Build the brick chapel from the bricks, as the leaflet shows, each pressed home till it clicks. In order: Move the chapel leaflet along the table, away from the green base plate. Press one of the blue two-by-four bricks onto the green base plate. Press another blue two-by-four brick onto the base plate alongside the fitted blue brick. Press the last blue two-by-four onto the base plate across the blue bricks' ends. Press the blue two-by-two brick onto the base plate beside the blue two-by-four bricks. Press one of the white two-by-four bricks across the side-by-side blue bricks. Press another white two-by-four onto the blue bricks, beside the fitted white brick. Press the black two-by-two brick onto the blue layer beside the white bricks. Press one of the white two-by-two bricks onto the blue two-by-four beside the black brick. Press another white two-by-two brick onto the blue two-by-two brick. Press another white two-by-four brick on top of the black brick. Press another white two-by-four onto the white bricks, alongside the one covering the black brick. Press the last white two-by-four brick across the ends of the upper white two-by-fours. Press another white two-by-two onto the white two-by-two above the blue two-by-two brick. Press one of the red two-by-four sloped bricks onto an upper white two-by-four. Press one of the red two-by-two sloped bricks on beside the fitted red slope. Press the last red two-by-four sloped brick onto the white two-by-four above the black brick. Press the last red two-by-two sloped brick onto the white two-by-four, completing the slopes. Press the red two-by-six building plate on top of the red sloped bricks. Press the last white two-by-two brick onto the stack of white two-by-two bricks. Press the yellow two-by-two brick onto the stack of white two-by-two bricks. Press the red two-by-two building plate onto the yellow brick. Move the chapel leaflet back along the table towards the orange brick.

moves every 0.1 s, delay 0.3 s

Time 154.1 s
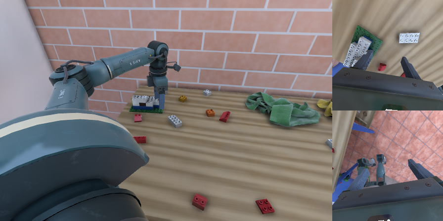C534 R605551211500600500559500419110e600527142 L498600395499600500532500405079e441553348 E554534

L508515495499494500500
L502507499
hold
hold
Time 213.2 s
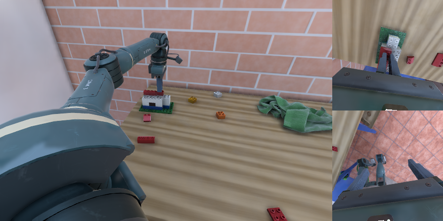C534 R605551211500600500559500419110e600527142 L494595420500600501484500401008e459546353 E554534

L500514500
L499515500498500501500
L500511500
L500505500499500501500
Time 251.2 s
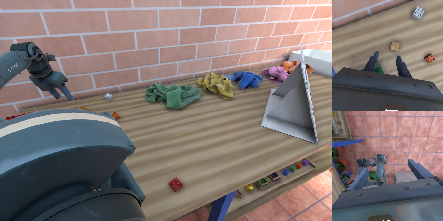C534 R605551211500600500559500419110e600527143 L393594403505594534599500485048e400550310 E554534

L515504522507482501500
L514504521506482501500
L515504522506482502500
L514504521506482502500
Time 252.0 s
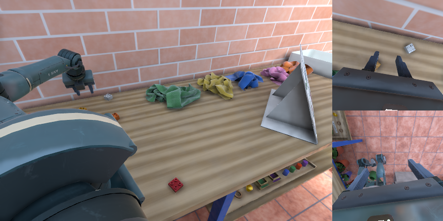C534 R605552211500600500559500419110e600528142 L407598423479585548591500541048e409548323 E554534

L514503520505482504500
L514504519505482504500
L514507518505482505500
L513510517504482505500
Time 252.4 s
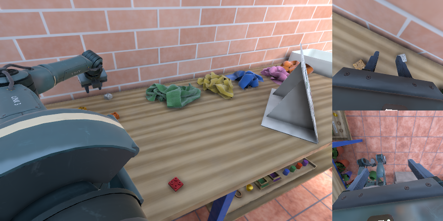C534 R605551211500600500559500419110e600527143 L413599432461580547577500564048e419548335 E554534

L511512514503484504500
L506514508503487504500
L502512503502492503500
L501506501501497501500
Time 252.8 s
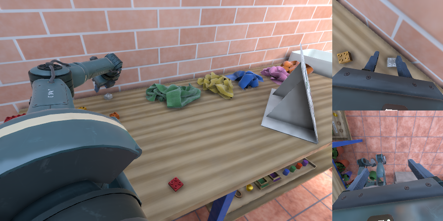C534 R605551211500600500559500419110e600527143 L419603440444573539557500582048e437551347 E554534

hold
hold
L505507501499501500500
L510514502
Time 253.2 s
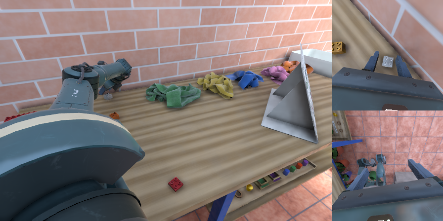C534 R605551211500600500559500419110e600527143 L420606441438571535548499588048e443553349 E554534

L508517502
L502516500
L500509500
L500503500500501500500
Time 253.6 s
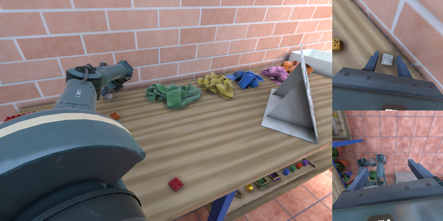C534 R605551211500600500559500419110e600527143 L422609442438571535549500587048e446554350 E554534

hold
L500500500500500500460
L500500500500500500460
L500500500500500500460
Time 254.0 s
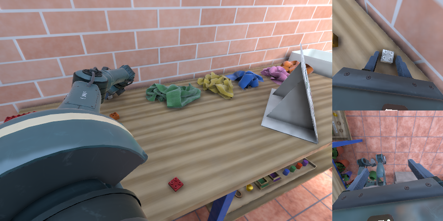C534 R605551211500600500559500419110e600527143 L423614442439571535550500587048e447556350 E554534

L500500500500500500466
hold
hold
hold
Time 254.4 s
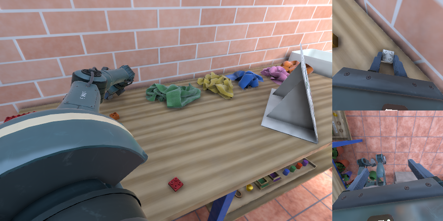C534 R605551211500600500559500419110e600527143 L423614442439571535550500587031e447556350 E554534

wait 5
L495489491500495500500
L488478481500490500500
L479475469500485500500
L474480459500482500500
L471483455500481500500
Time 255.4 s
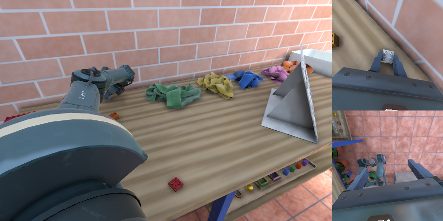C534 R605551211500600500559500419110e600527143 L422612440438571533547500588030e446555350 E554534

L471483454500481500500
L471483454499481500500
L471484453499481500500
L472484453499481500500e473498478
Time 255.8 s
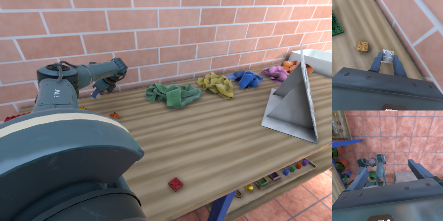C534 R605551211500600500559500419110e600527143 L410602422431571515521499598030e427549341 E554534

L472484454499481500500e475500477
L472484454500480500500
L473484454500481500500e480492477
L474485456499482500500e483484478
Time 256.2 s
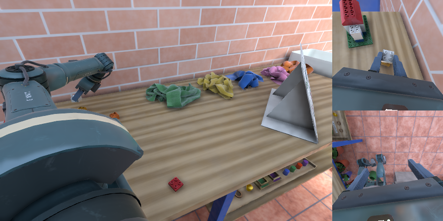C534 R605551211500600500559500419110e600527143 L399595404429571498497500600030e418548333 E554534

L477487460499483500500e487478480
L484496472500488500500e492483487
L491505485500493500500e497490494
L496506494500496500500e500495499
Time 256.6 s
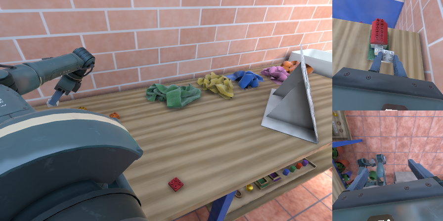C534 R605551211500600500559500419110e600527143 L386588382433571476466500594030e407542321 E554534

hold
L500500500500500500500
hold
L500501501
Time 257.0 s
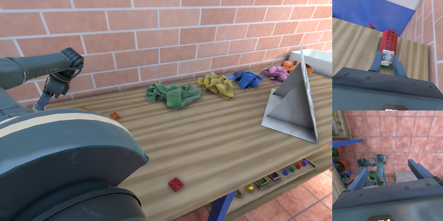C534 R605551211500600500559500419110e600527143 L383589376436571469457500590030e406539319 E554534

L500503502
L500505502500501501500e502496502
L500509501e503494504
L499513501
L499514500
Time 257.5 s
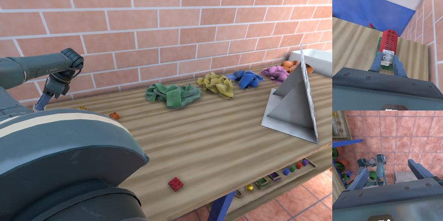C534 R605551211500600500559500419110e600527143 L383589376436571469457500590030e407539320 E554534

L499513499
L500509500
L500505500
L500503500
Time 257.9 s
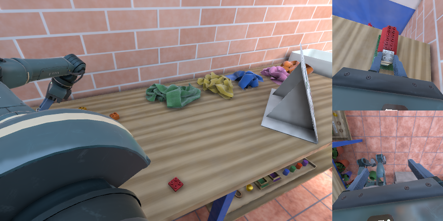C534 R605551211500600500559500419110e600527143 L382595377435570470457500591030e408538321 E554534

L500503500
L500505500500500499500
L499508500500500498500
L498510500501500498500
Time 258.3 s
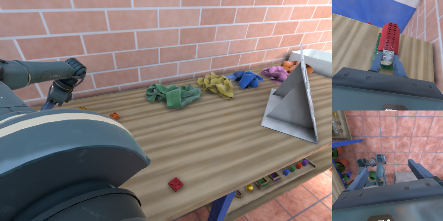C534 R605551211500600500559500419110e600527143 L382597376435570470457500591030e408539321 E554534

L498511499501500497500
L498512500
L498512500
L499507500500500499500
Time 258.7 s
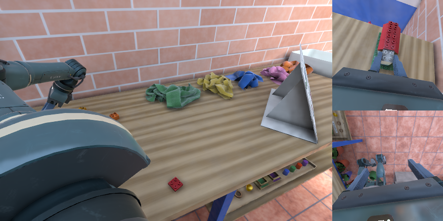C534 R605552211500600500559500419110e600527143 L382598377436570470457500590030e408539322 E554534

L500503501500500500500
L500502500
L500501500
hold
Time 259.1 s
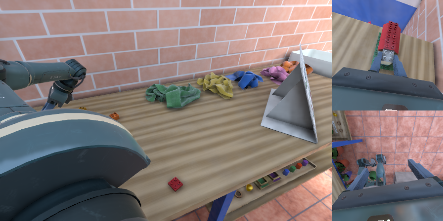C534 R605551211500600500559500419110e600527143 L382598377436570470457500590030e408539322 E554534

hold
L500501500500501500510
L500501500500501500509
L500501500500500500500
hold
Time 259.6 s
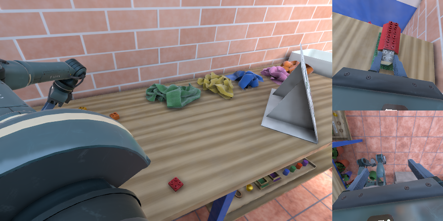C534 R605551211500600500559500419110e600527143 L382598376436570470458500591032e408538321 E554534

L500494501500501499500
L500483502501502497500
L503479507503505494508
L507486515504508490500
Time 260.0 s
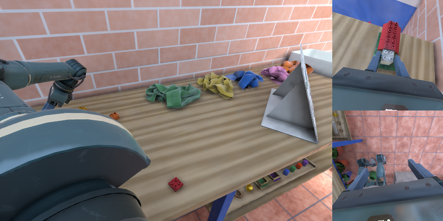C534 R605551211500600500559500419110e600527143 L382598377436571470458500591039e408538321 E554534

L510496522505510487500
L511504525505511486500
L512509525504511485500e502510506
L512511524503511485500e503512507
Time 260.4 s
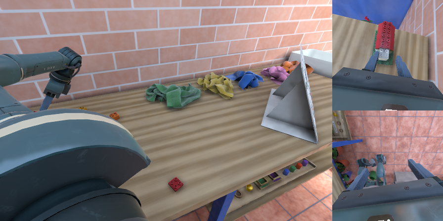C534 R605551211500600500559500419110e600527143 L385592382444580481468500595047e406537319 E554534

L512512524503511486500
L512512523503511486500
L512512523502510485500
L512512522502510485500
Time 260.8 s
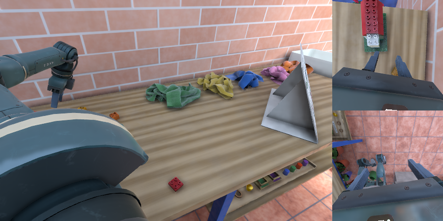C534 R605551211500600500559500419110e600527143 L389595392459591492482501598047e407540321 E554534

L512513521501511485500
L512515519500511485500
L510518515500510487500
L507519509500508489500
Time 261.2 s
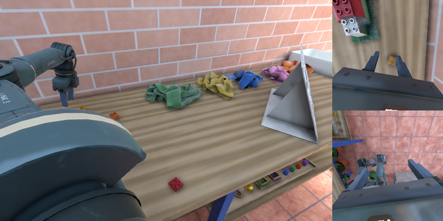C534 R605551211500600500559500419110e600527143 L395600402480598499498500600047e411544326 E554534

L503513505500506492500
L501505502
hold
hold
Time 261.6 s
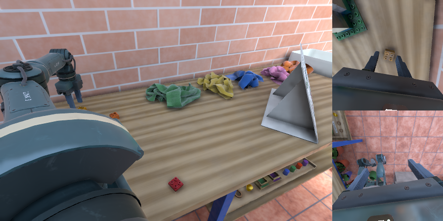C534 R605551211500600500559500419110e600527143 L399608407500600500513500599047e420548335 E554534

hold
L504508502
L508515503
L506517502
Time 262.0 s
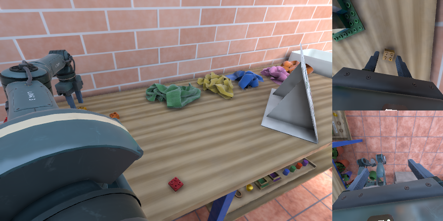C534 R605551211500600500559500419110e600527143 L399608408500600500513500599047e420548336 E554534

L502514501500501500500
L500508500
hold
L499500500
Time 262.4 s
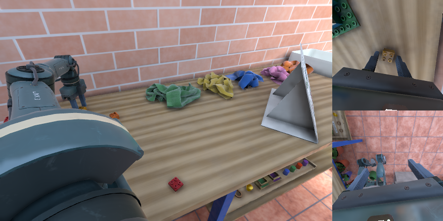C534 R605551211500600500559500419110e600527143 L401614408500600500514500599047e421549336 E554534

L499500500500500500460
L500500500500500500460
L500500500500500501460
L500500500500500501466
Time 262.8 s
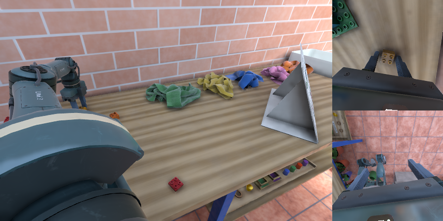C534 R605551211500600500559500419110e600527143 L401616408500600500514500599043e422549337 E554534

hold
hold
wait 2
L499488497500496499500
L496476492500492499500
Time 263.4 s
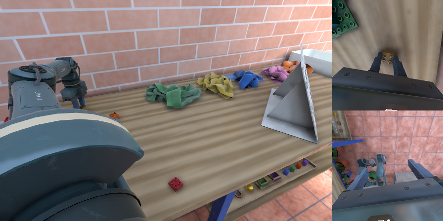C534 R605551211500600500559500419110e600527143 L401616408499600500514500599030e421549337 E554534

L490469482500488500500
L485468474500485500500e471492471
L481470468500483499500e471493466
L480473466500483499500e474494466
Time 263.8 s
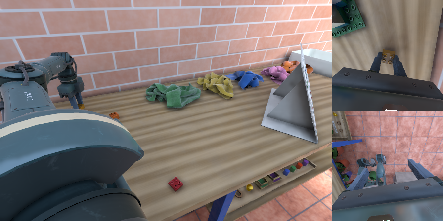C534 R605551211500600500559500419110e600527143 L399607405499600500503500600030e415546331 E554534

L480475465499484500500e479490466
L481477465499484500500e482490468
L481479466500485500500
L482485470500487499500
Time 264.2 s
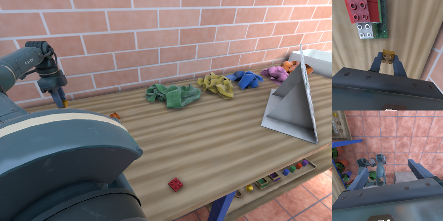C534 R605551211500600500559500419110e600528143 L390595390500600500478499598030e404543316 E554534

L488498479500490499500
L494508490500494500500
L498508497499497500500
L499503499
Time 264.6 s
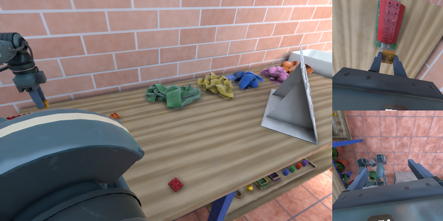C534 R605552211500600500559500419110e600528143 L383589378500600501459499591030e398541304 E554534

hold
L500500500
hold
L500501500
L500503500500501501500
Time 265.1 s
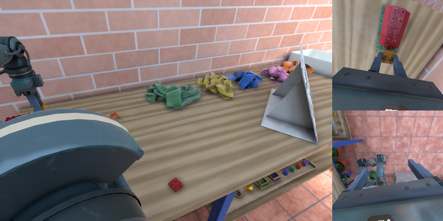C534 R605552211500600500559500419110e600528143 L382591377500600500457500590030e398542303 E554534

L499505500
L499506500
L499505500
L499504500
L500503500
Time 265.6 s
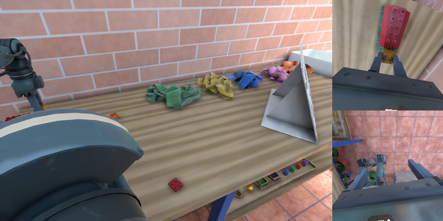C534 R605552211500600500559500419110e600528143 L382593376499600500457500591030e398542303 E554534

L500503500
L500506500
L500510500
L500514500500500500500
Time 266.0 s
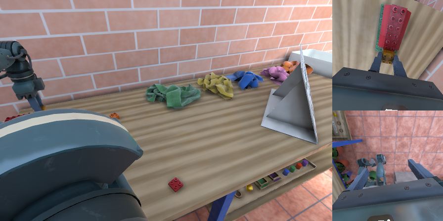C534 R605552211500600500559500419110e600528143 L382594376499600500457500591030e398542303 E554534

L499518500
L499519501
L499518501
L499512501e499508500
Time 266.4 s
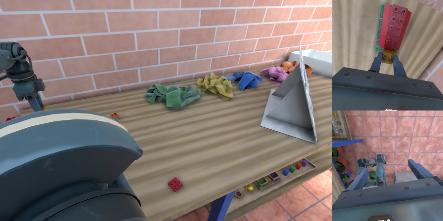C534 R605552211500600500559500419110e600528143 L381595377499600501457499590030e397543304 E554534

L499507501e499506500
L500505501e500501499
hold
L500505500
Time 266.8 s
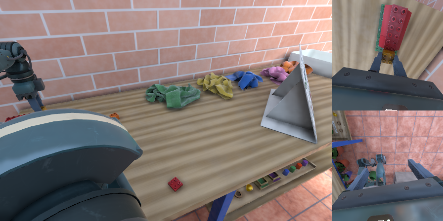C534 R605552211500600500559500419110e600528143 L382594377499600500457499591030e397543303 E554534

hold
hold
L500508500
L500511500
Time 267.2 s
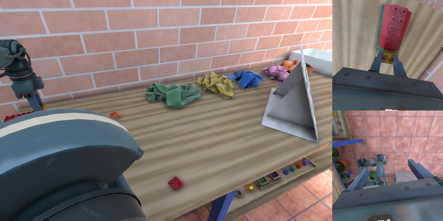C534 R605550211500600500559500419110e600527143 L382593376499600500457499590030e398542303 E554534

L499516501
L499521501
L499522501
L499521501499500499500
L499514501
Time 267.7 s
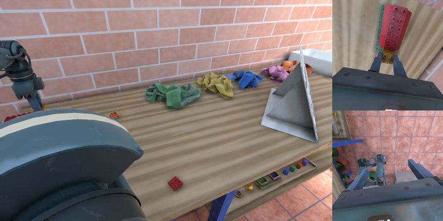C534 R605551211500600500559500419110e600527144 L381593377499600501457499590030e397542304 E554534

L499507501
L499501501
L500501501
hold
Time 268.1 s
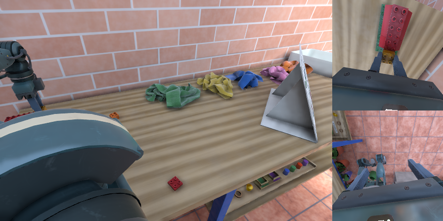C534 R605551211500600500559500419110e600527143 L382594377499600500457500590031e397542304 E554534

hold
L500501500500500500510
L500501500500500500509
hold
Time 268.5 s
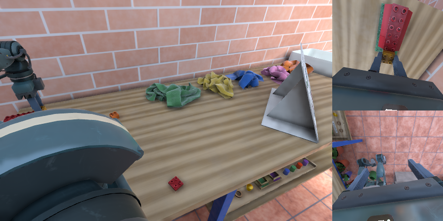C534 R605550211500600500559500419110e600527143 L382594376500600500457500590030e398542303 E554534

hold
L500497500
L502484499500502499500
L507471497501505499508e499492495
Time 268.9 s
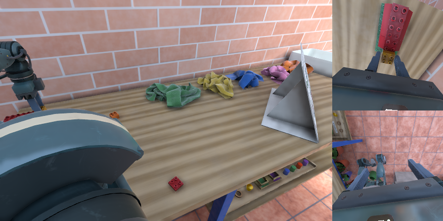C534 R605550211500600500559500419110e600527143 L382595376500600500457500590039e398542303 E554534

L522472490501509498500e496494485
L538483483501512497500e493500478
L546495479501513496500
L548503478501514496500
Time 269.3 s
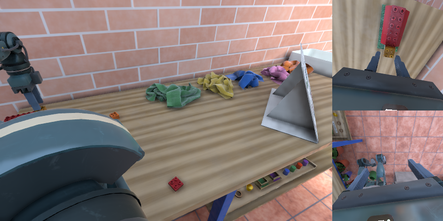C534 R605551211500600500559500419110e600527143 L386586374501600501464500593047e397540300 E554534

L549509477500514496500
L550510477500514496500e497509485
L550510478500514496500e497513487
L549510478500514495500
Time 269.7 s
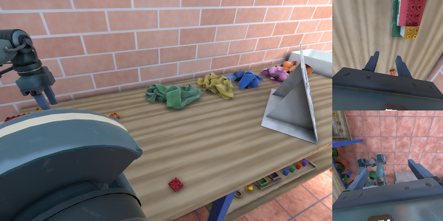C534 R605552211500600500559500419110e600528143 L404585366506600502482499598047e395542292 E554534

L549511477499514495500
L549511477499513496500
L550510477499513496500e499508500
L549510477499514495500e500510505
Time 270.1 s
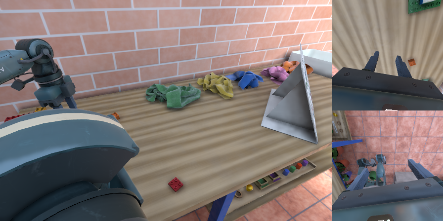C534 R605551211500600500559500419110e600527143 L428590355512599500505500600047e394546286 E554534

L549510477499514495500e501507510
L549510477499514496500e503505514
L549510476498514496500e504504520
L549509477498514496500e505503525
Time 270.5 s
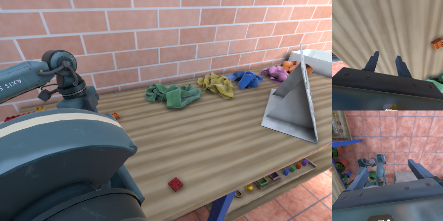C534 R605551211500600500559500419110e600527143 L446594346517598496523500597047e394548287 E554534

L548509477498514496500e508502530
L548510477498513496500e512500535
L548510477498513497500e515499541
L548509476498514497500e520500545
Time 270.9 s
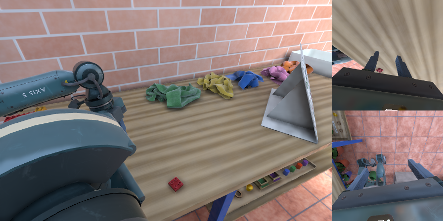C534 R605551211500600500559500419110e600527143 L468597335521597490543500590047e395549295 E554534

L548509476498514496500e526501547
L547510477497513496500
L542513479497512497500
L536516483498511498500
